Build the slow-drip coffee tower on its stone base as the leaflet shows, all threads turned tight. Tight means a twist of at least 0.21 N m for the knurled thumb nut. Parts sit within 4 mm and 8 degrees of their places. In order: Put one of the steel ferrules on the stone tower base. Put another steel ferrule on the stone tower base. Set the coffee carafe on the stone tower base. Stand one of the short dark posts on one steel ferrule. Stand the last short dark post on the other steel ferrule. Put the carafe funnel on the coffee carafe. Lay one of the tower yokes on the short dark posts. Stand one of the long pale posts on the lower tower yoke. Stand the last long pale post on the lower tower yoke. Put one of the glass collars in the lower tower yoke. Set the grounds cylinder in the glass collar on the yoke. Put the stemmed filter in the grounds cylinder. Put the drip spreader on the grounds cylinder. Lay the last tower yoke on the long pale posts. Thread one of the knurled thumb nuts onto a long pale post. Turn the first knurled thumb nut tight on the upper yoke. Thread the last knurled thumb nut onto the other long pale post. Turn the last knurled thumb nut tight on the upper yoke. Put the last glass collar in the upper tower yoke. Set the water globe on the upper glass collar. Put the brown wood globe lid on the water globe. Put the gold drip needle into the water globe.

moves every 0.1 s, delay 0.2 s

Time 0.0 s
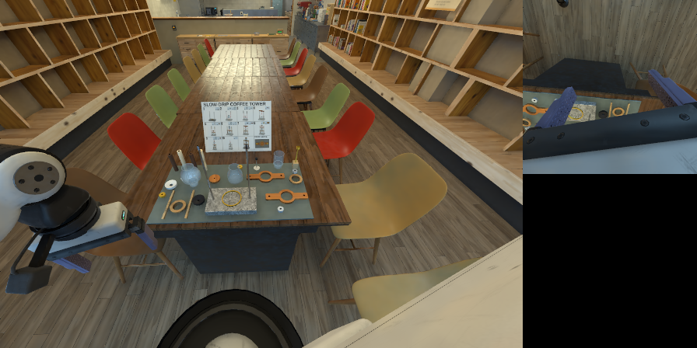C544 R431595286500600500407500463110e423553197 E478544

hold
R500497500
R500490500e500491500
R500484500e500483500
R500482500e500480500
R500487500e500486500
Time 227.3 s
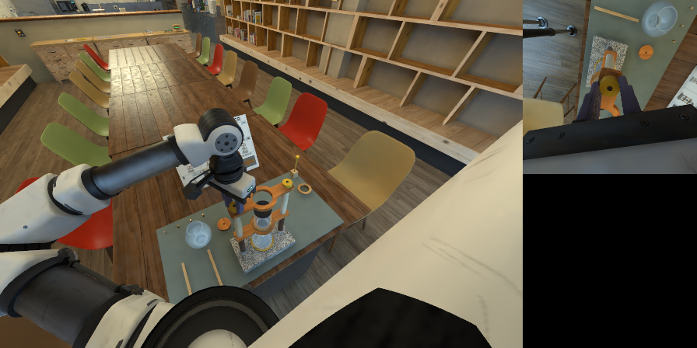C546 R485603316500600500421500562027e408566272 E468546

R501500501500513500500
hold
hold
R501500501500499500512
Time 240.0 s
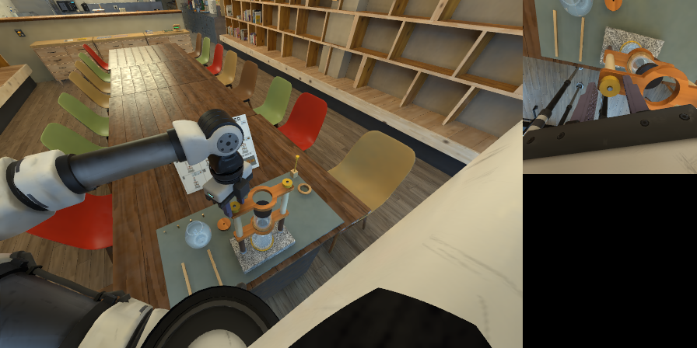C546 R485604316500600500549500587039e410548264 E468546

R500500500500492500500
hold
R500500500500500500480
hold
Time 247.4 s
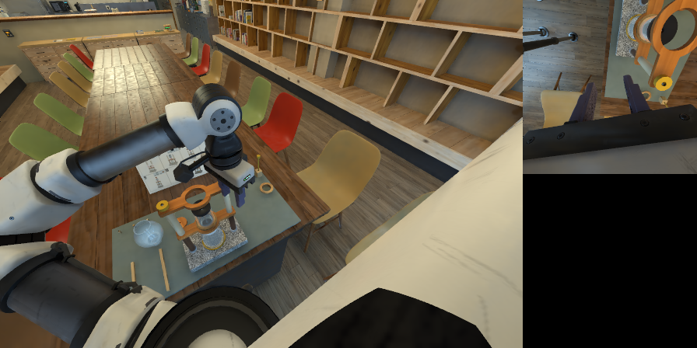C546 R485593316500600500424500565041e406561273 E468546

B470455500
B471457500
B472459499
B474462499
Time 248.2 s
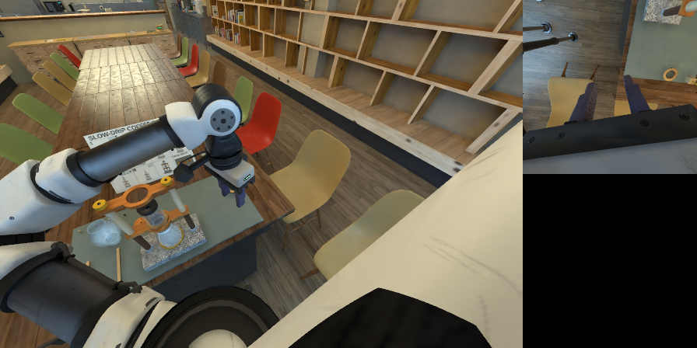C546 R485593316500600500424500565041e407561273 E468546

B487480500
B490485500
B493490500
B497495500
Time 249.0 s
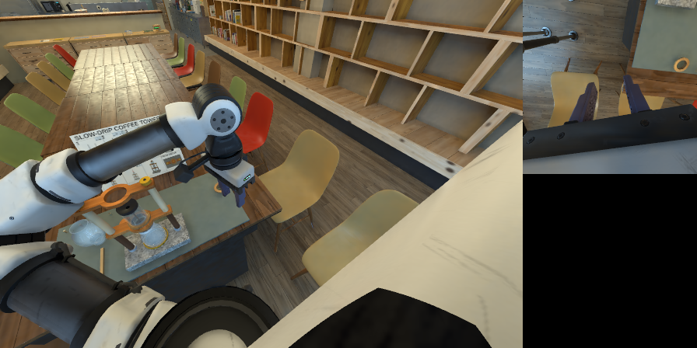C546 R485593316500600500424500565041e409561273 E468546

hold
hold
E503499
E520497
E551492
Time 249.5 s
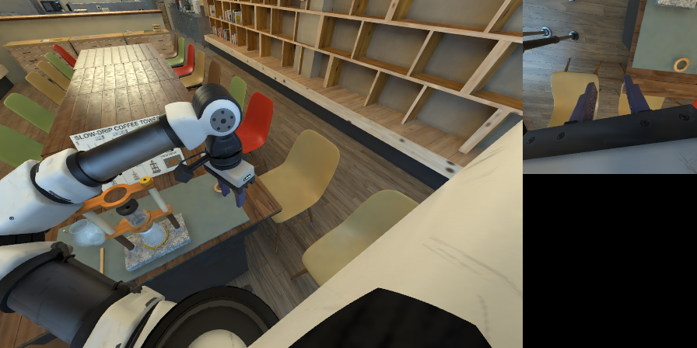C546 R485593316500600500424500565041e409561273 E468546

E586487
E614483
E626481
E618483
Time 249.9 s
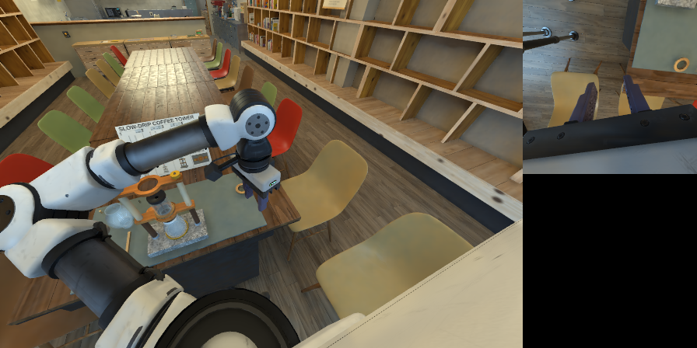C544 R504594317500600500439500579041e421561291 E480544

E592486
E556492
hold
hold
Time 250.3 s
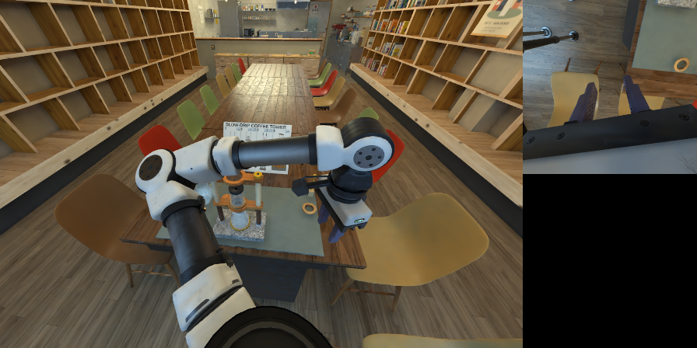C540 R544596306500600500481500598041e457563320 E507540

hold
hold
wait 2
R507507510500496500540
R514514520500491500540
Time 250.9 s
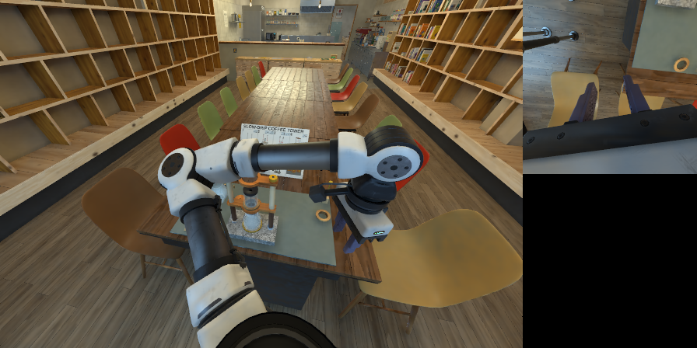C540 R548596304500600500487500599041e463563322 E510540

R520524528500485500540
R521531531501482500540
R521534532501480500537
R520533530501480500500
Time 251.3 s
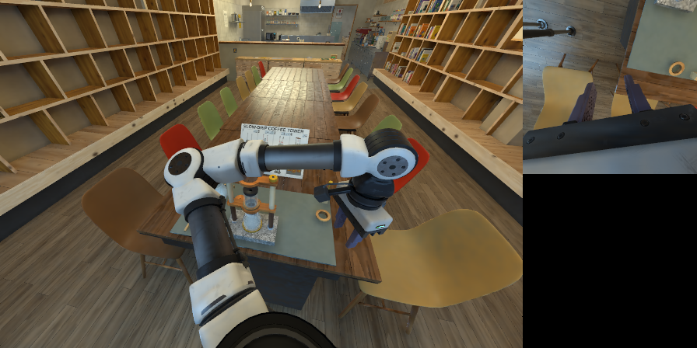C540 R553601310500600500476500597051e466564324 E510540

R519531528501480499500
R518530527500480499500
R517529527500480500500
R517529526501480500500
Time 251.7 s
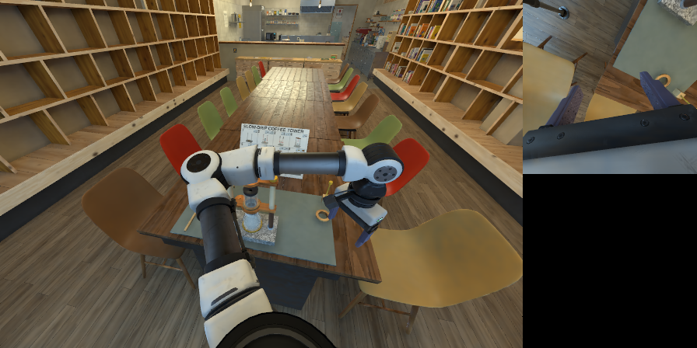C540 R562615322500600500450500586088e472568327 E510540

R516528526501480500500
R515527525501480499500
R514526526501480499500
R514526526501480500500
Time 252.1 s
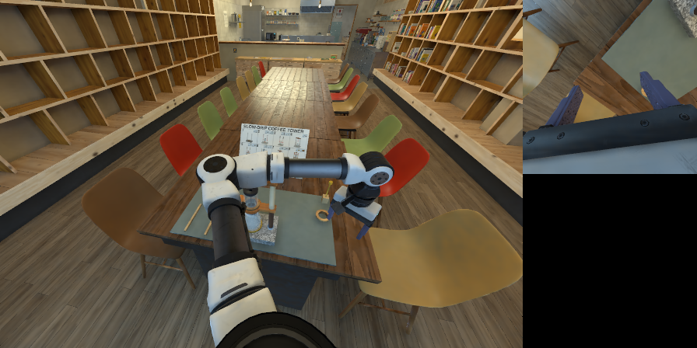C540 R568626333499600500427500569088e478573330 E510540

R513526526500480500500
R512527526500480499500
R511526527500480499500
R511526528501480500500
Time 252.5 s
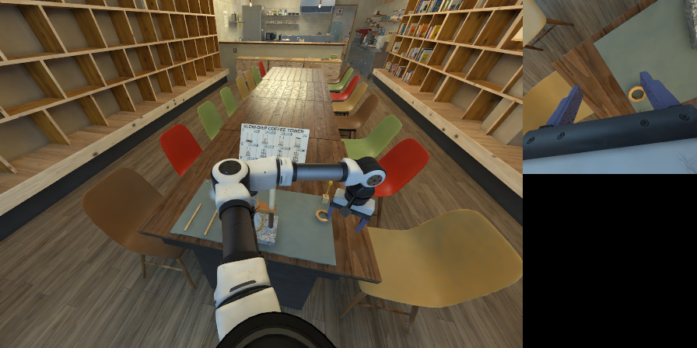C540 R574637344500600500411500545088e484577332 E510540

R511526529501480500500
R509526530501480500500
R507527531500480500500
R505528533501481499500
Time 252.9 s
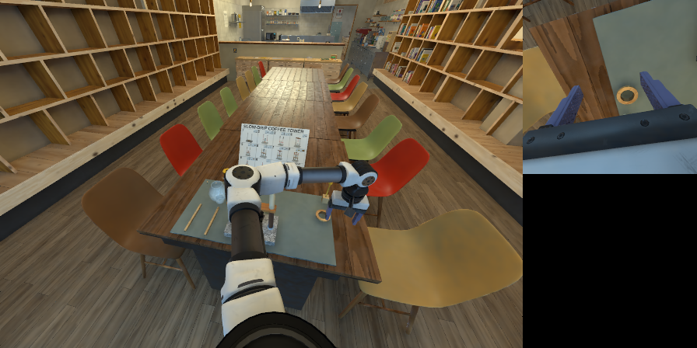C540 R579648355500600500402500518088e491583334 E510540

R503529535501481499500
R501530536501480500500
R498531539500480500500
R495532540501481500500
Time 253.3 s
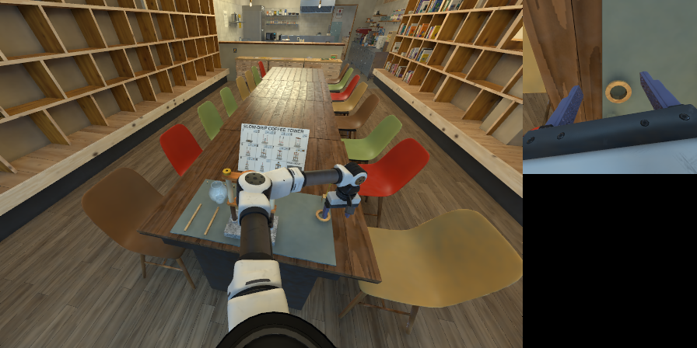C540 R581660369500600500400500490088e498589334 E510540

R494527535501485500500
R495520526501490500500
R497510515501495499500
R498503505
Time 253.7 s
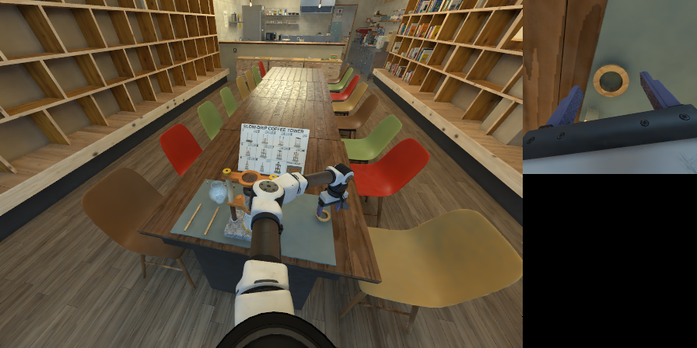C540 R580672384500600500406500465088e506596333 E510540

hold
R500499500500500500500
hold
hold
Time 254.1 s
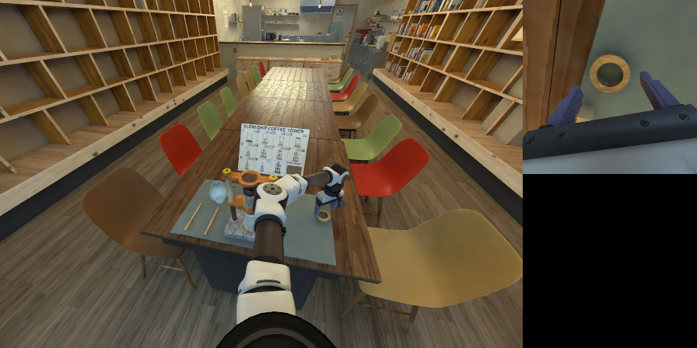C540 R579675387501600500408501461088e508597333 E510540

R500511499
R500521499
R500524499
R500519499
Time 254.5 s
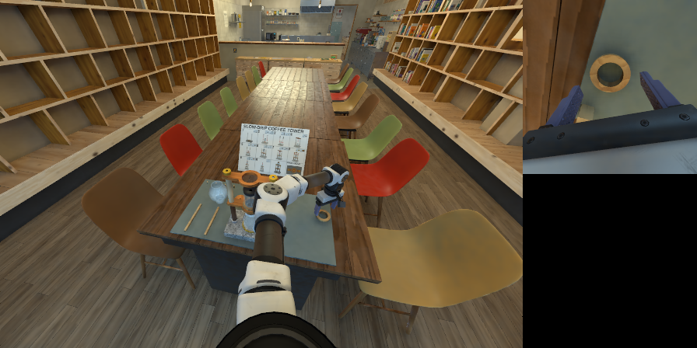C540 R579676387501600500408501460088e508598333 E510540

R500511499
hold
hold
R500500500500500500460
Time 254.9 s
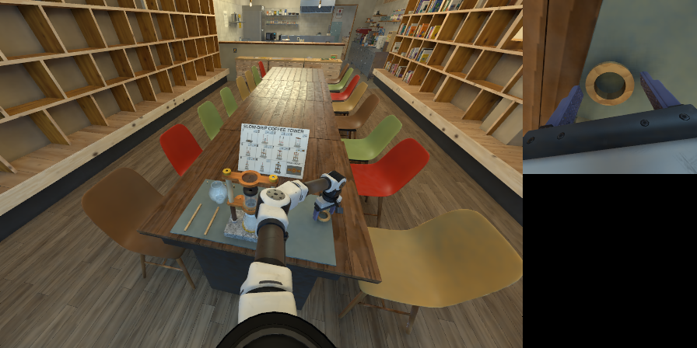C540 R579684387501600500408500460088e510602332 E510540

R500500501500500500460
R500500500500500500460
R500500500
R500500500500500500460
R500500500500500500490
R500498500500500500490
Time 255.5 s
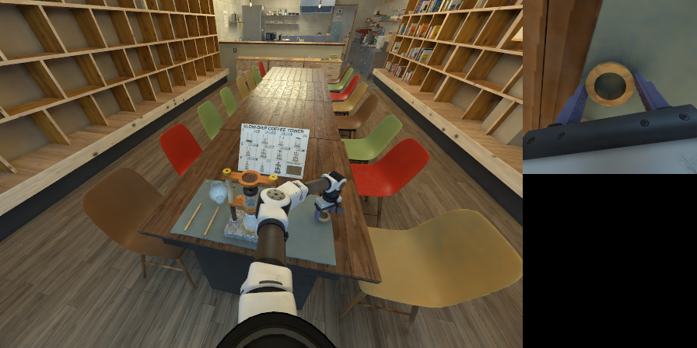C540 R579684387501600500408501460069e510602332 E510540

R500489500500500500490
R502476501
R505462503
R509452505
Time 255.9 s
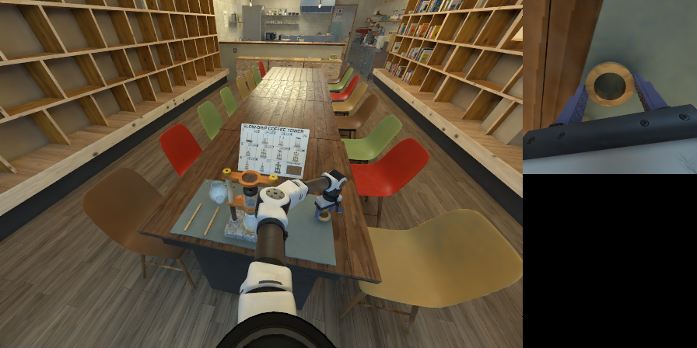C540 R579681387501600500408501460069e509601332 E510540

R511446506
R512444506
R508444506
R502444505
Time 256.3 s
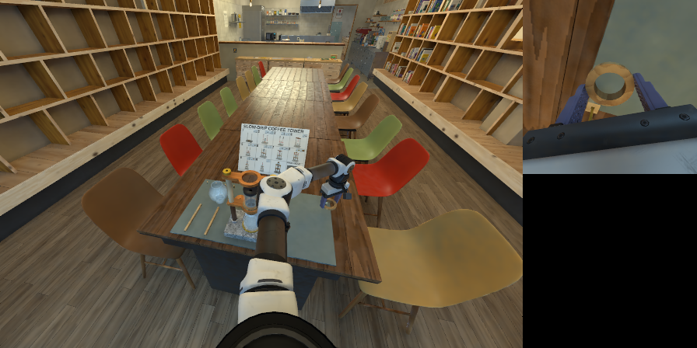C540 R583661389501600500408501461069e510592334 E510540

R492445503
R483446501
R474450500
R468453499
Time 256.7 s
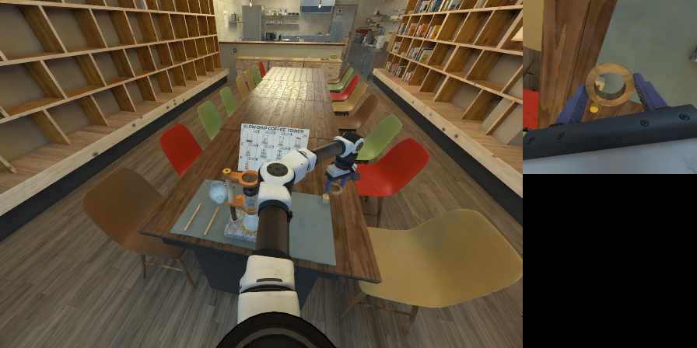C540 R582639390501600500408501461069e511580334 E510540

R463457497
R460459496e466483496
R458462496
R456464496
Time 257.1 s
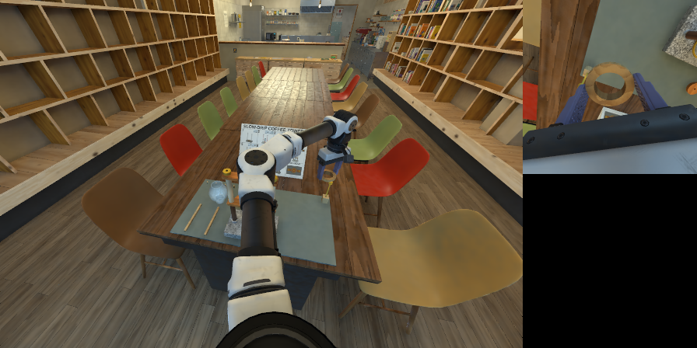C540 R569620390501600501408501461069e499570334 E510540

R454466495
R452468494
R450472493
R449476493
